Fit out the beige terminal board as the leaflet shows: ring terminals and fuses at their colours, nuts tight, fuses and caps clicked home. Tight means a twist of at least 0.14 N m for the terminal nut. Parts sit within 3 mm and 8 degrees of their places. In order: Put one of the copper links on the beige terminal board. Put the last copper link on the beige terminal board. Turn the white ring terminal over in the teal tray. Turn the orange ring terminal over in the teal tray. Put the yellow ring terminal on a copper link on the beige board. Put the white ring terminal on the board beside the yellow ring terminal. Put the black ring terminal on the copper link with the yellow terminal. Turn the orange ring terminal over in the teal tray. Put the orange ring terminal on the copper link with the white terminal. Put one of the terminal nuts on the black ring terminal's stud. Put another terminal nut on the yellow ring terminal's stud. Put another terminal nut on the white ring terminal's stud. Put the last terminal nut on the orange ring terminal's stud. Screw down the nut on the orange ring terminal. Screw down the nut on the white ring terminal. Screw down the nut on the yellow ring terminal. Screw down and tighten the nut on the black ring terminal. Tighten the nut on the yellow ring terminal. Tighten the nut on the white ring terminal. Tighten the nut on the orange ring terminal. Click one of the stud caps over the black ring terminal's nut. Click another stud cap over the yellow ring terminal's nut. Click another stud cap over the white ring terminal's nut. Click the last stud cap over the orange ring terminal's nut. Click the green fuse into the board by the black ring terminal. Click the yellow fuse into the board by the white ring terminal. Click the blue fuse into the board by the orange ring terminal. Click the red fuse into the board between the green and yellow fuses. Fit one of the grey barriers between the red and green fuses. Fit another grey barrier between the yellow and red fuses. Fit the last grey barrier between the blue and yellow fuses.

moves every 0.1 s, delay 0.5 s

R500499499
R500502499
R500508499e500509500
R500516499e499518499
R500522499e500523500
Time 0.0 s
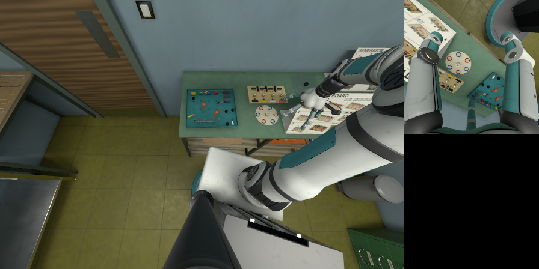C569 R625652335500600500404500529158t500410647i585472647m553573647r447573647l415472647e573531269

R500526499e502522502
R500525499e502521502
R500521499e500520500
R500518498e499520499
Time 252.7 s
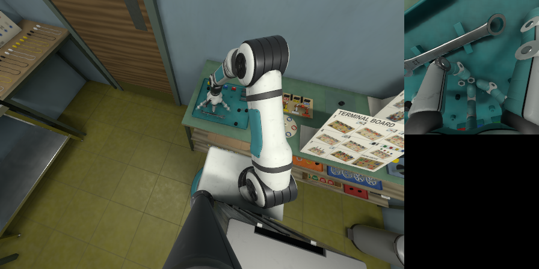C569 R522705377500600500506500600020t500482632i613463629m511514632r489514632l387463629e538563315

Rt500505500m497496500
Rt500505500m497496500r503496500
Rt500502500m498496500r503497500
Ri500500501m500499499r501500499
Rt500502498i496501504m499498498r501498498l502501502
R501501498t500505496i494502505m498497497r502497497l506502505
Ri493502506l508503507
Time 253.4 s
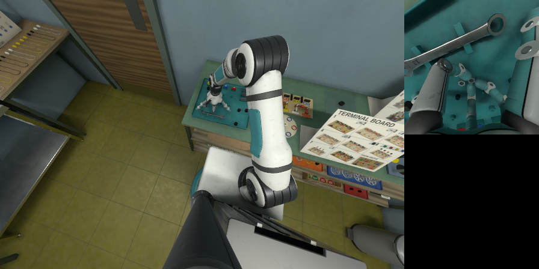C569 R522705377500600500506500600012t500486632i613463629m508511632r492511632l387463629e537563315

Ri492503506m497496497r503497497
Ri493502506l506502505
hold
Ri494502505l506502505
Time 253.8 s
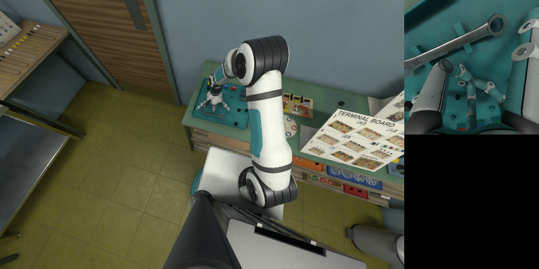C569 R522705377500600500506500600010t500487632i611464631m508511632r492510632l388464630e538563315

hold
Ri494502505l507502505
R501501499l508502506
R501495499
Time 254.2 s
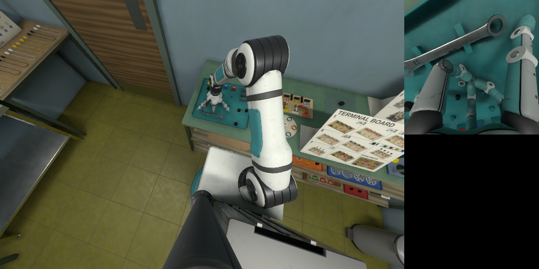C569 R522705377500600500506500600009t500488632i606466635m508510632r492510632l392465634e538563315

R501488499l506502505
R501480499
R500474498
R500480498
hold
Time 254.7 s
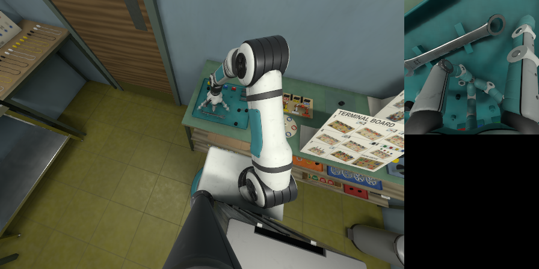C569 R522705377500600499506501600009t500488632i606466635m508510632r492510632l394466635e538563315

hold
R501499500
hold
hold
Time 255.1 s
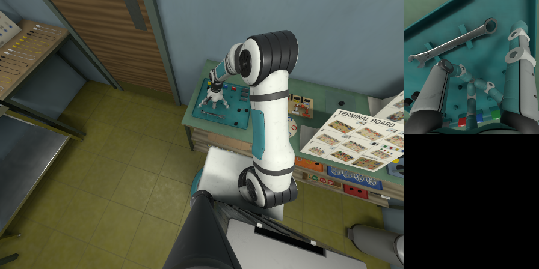C569 R522697377500600500506500600009t500488632i600467640m508510632r493510632l400468640e538558311

R516493499
R533486500500501500500
R549481500500502501500
R557479500500503501500
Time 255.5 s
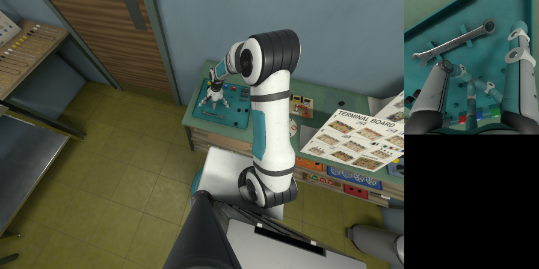C569 R522696377500600500506500600009t500488632i600467640m508510632r493510632l401468640e539557311

R563483500500503500500
R564488500
R565494500500502500500
R565498500500503500500
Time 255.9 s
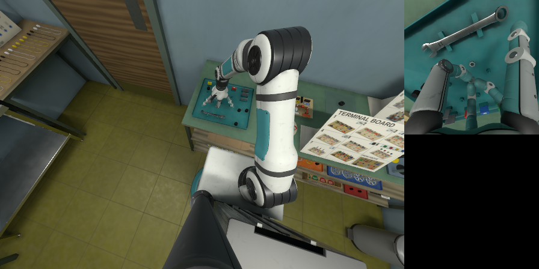C569 R531692377500600500507500600009t500488632i600467640m508510632r493510632l401468640e542555309

R565500500500503500500
R565499500500503499500
R565499500500503499500
R565499501501502500500
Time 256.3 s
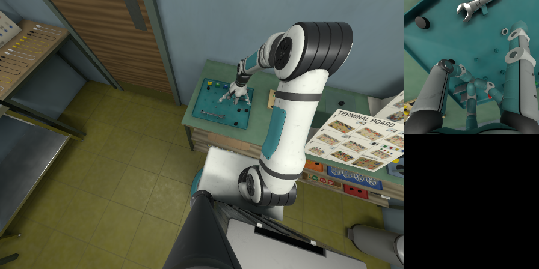C569 R558686377499600500510500599009t500488632i600467640m508510632r493510632l401468640e555550306

R566499500501502500500
R566499500500503500500
R565502500500503500500m496497498l500500499
R564505500
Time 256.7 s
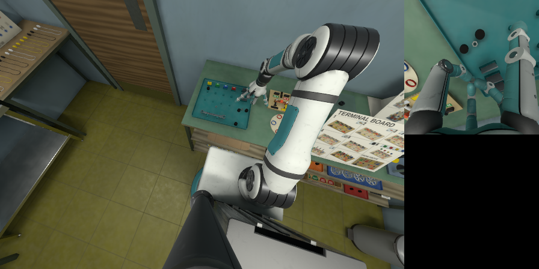C569 R586686378499600500515500599009t500488632i600467640m508510632r493510632l401468640e568552306

R563507500500502499500
R559509500500503499500
R547508500
R533506500501501500500
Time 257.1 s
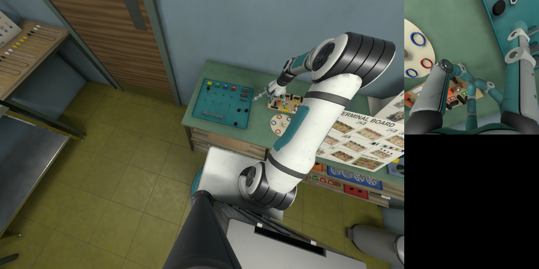C569 R614686378497600500518500598009t500488632i600467640m508510632r493510632l401468640e581557307

R517502500
R505500499500501499500
hold
hold
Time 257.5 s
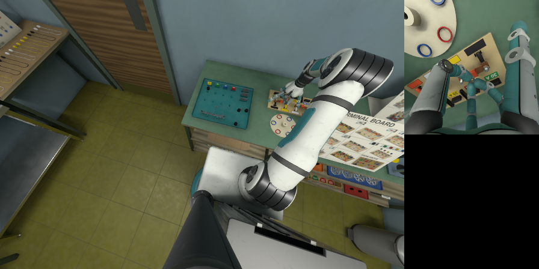C569 R640690378497600500522500598009t500488632i600467640m507511632r492510632l405469643e594567308

Rt500504498m497496496
hold
R499499500
hold
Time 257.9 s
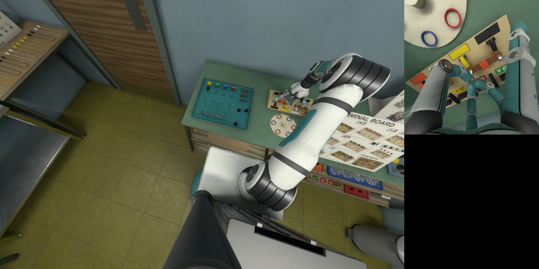C569 R646691378497600500523500597009t500488632i600467640m507511632r492510632l405469643e599572309

hold
hold
R501503500504500499500
R503506500506500498500
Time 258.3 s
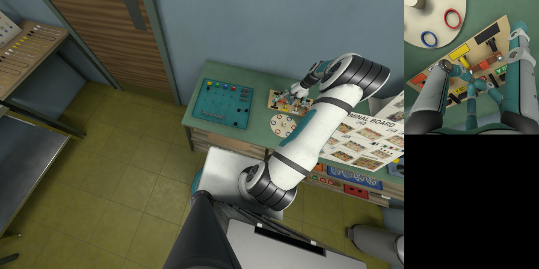C569 R646691379498600500523500597009t500487632i600467640m507510632r492510632l405469643e599572309

R503506499505500499500t500504497r502497499
R501504499
R500505499
R500505499
R500506499
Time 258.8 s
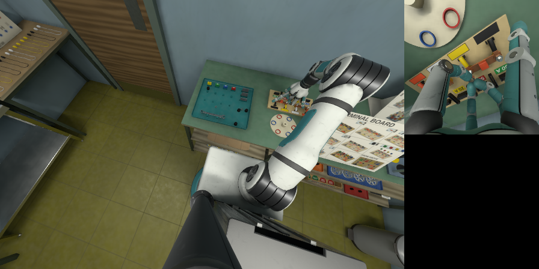C569 R646692379498600503523498597009t500488632i600467640m507510632r492510632l405469643e599571308

R500506499
R499504499
hold
Rt500505497m498496497r503496497
